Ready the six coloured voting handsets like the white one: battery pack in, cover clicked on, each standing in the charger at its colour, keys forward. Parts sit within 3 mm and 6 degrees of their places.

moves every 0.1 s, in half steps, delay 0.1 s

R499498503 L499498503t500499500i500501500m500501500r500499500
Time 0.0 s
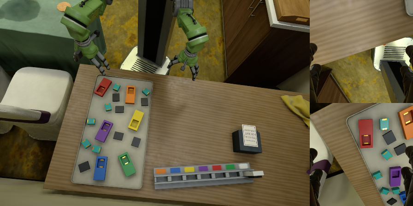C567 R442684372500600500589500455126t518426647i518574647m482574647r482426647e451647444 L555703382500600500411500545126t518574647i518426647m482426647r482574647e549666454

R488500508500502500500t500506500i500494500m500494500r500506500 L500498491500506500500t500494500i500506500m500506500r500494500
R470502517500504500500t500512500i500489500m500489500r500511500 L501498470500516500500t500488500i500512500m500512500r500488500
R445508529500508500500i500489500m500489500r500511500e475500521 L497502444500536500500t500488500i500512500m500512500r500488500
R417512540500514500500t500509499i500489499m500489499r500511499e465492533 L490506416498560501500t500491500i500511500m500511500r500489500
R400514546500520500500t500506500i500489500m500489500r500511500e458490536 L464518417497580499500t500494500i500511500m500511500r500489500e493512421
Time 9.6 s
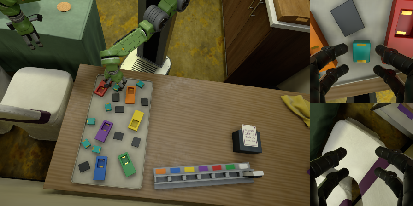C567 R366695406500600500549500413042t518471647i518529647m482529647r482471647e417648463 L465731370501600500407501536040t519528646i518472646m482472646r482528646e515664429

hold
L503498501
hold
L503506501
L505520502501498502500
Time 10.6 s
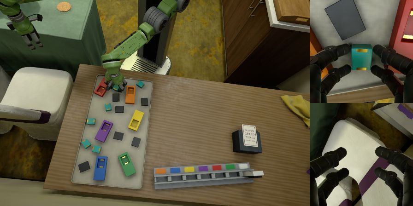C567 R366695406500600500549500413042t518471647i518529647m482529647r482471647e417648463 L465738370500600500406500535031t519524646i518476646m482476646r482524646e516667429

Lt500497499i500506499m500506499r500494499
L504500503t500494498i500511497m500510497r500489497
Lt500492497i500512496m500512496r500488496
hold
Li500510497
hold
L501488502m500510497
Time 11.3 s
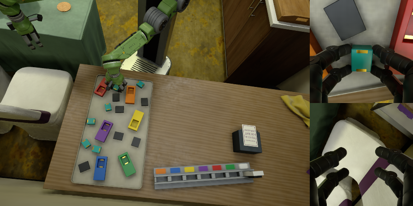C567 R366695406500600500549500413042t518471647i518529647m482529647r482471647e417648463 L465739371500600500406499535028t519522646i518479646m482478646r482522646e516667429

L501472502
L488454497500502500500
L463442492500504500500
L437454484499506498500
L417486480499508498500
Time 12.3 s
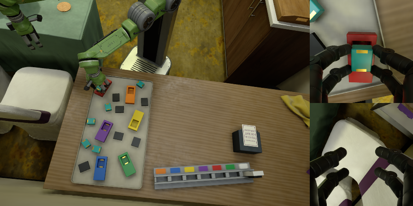C567 R365696406500600500549500413042t518471647i518529647m482529647r482471647e417648464 L443731365501600500409501542028t519522646i518479646m482478646r482522646e498653418

hold
hold
hold
hold
hold
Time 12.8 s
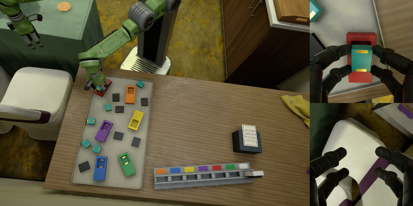C567 R366695406500600500549500413042t518471647i518529647m482529647r482471647e417648463 L443731365500600500409500542028t519522646i518479646m482478646r482522646e498653418

hold
hold
L505510502500498500500
L507520501
L507524501500498500500
L504520500
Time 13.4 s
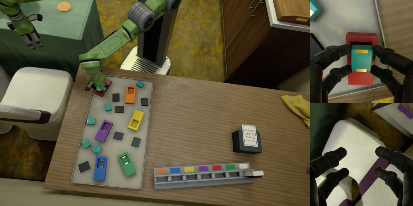C567 R366695407500600500549500413042t518471647i518529647m482529647r482471647e417648463 L444734365500600500409500541028t519522646i518479646m482478646r482522646e498655418

L504514503
hold
hold
hold
L505502502t500496499i500508498m500508498r500492498
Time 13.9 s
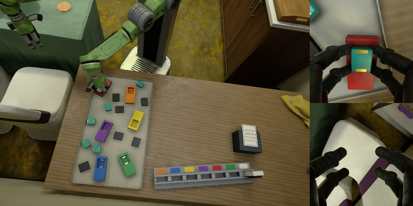C567 R366695407500600499549500413042t518471647i518529647m482529647r482471647e416648463 L444735365500600500409500541028t519522646i518479646m482478645r482522645e498655418

L505498502t500499499i500503499m500503499r500497499
Lt500501500i500499500m500499500r500501500
L504498505t500501500i500498500r500501500
L504496505t500501500i500498500m500498500r500502500
L504492503t500502500i500497500m500498500r500502500
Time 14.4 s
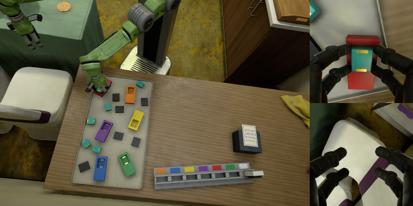C567 R366695406500600500549500413042t518471647i518529647m482529647r482471647e417648463 L444735365500600500409500541031t519524646i518477646m482477646r482524646e498655418

L505476502500504500500i500498500m500498500
L515462504500512500500t500501500i500498500
L549464509500536500500i500498501m500498501r500501501
L588476515500560500500t500501501r500501501
L607488519500580500500r500501501
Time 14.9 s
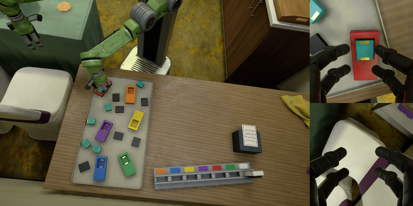C567 R365696406500600500549500413042t518471647i518529647m482529647r482471647e417648463 L450729366500600500418500557036t519526646i518474646m482474646r482526646e507658423

L610496520500592500500i500499500m500499500r500501500
L606500517502596499500
L602502517501596497500
L599502516501596497500
L602504517501596497500
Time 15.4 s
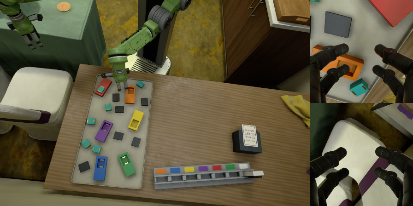C567 R366695407500600500549500413042t518471647i518529647m482529647r482471647e416648463 L478728370499600499487501599038t519527647i518473646m482473646r482527646e525669435

L606508517501590497500
L606512517501582497500
L585514514499560498500
L558512510499536498500
L529508506501518497500
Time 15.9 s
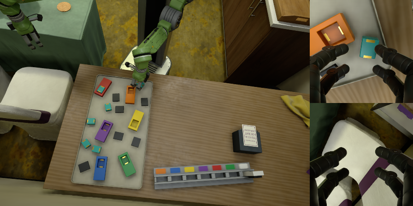C567 R366695407500600500549500413042t518471647i518529647m482529647r482471647e416648463 L502730374499600499553502585038t519527647i518473646m482473646r482527646e537676444

L511504504
hold
hold
L500512500500498500500
L497526499t500499500i500501500m500501500r500499500
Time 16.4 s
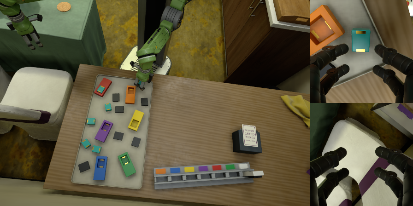C567 R366695406500600500549500413042t518471647i518529647m482529647r482471647e416648463 L504731374500600499557501582038t519527647i518473646m482473646r482527646e537676444

L498532501
L500528500t500497500i500502500m500502500r500498500
L501518502t500495500i500505500m500505500r500495500
L501508502t500499500i500501500m500501500r500499500
L504502503500500500500t500496499i500506499m500506499r500494499
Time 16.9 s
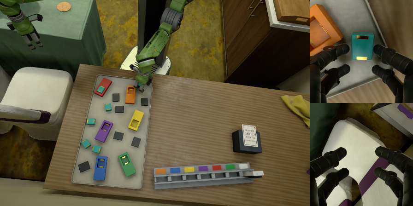C567 R366695406500600500549500413042t518471647i518529647m482529647r482471647e416648463 L504738374500600500557500582032t519523647i518476646m482476646r482524646e537678444

Lt500492498i500512497m500511497r500489497
Lt500490497i500514496m500514496r500486496
hold
Lt500490497
Lt500493498i500509498m500499501r500501501
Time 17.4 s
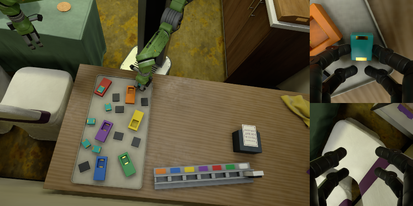C567 R366695406500600500549500413042t518471647i518529647m482529647r482471647e416648463 L504738374500600500557500582028t519521646i518478646m482490643r482510643e537678444

L501496502t500495499i500506499m500494502r500506502
L501482502t500497499i500505499m500493503r500507503
L499464498500504500500i500504499m500494502r500506502
L486450489500528500500t500498499i500504499m500495501r500505501
L472446480500554500500
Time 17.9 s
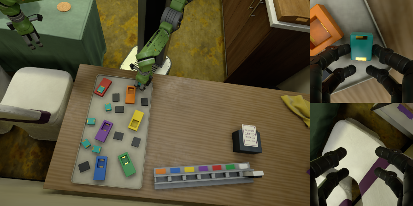C567 R366695406500600500549500413042t518471647i518529647m482529647r482471647e416648463 L503733374500600500560500580029t519522647i518477647m482483645r482517645e536676443

L460464468500574500500t500498500i500503500m500497501r500503501
L453490463500584500500t500496499i500505499m500501500r500499500
L451506459501586502500t500493498i500510497m500506498r500494498
L453510463501578502500m500506498r500494498
L460508468498560501500t500495499i500507498m500502500r500498500
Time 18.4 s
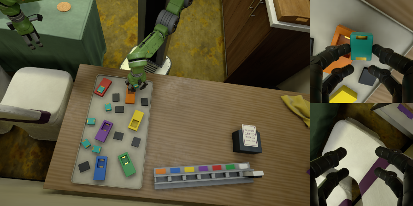C567 R366695406500600500549500413042t518471647i518529647m482529647r482471647e417648463 L490729363500600501599500516028t519522646i518478647m482485644r482515644e528673431

L472508478498540501500t500496499i500505498m500498501r500502501
L486504489498522501500t500497499i500504499m500496501r500504501
L495500498t500497499
L501498502i500503500m500497501r500503501
Lt500498500
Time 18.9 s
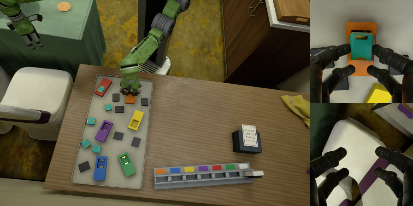C567 R366695407500600500549500413042t518471647i518529647m482529647r482471647e417648463 L486730360500600500600500496029t519522647i518477647m482482645r482518645e525673427

L503500501i500503499m500498501r500502501
L503510501498498501500
L503518501
L503522501r500501500
L501522502m500499500
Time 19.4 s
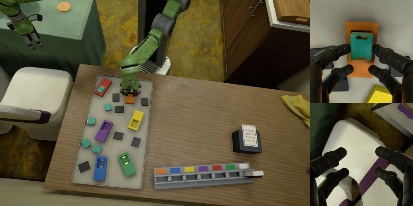C567 R366695406500600500549500413042t518471647i518529647m482529647r482471647e416648463 L486734360500600500600500497029t519522647i518477647m482480646r482520646e525674427

L503514501t500498499
Li500502499
hold
Lt500497499i500504499m500502499r500499499
Li500505499m500503499r500497499
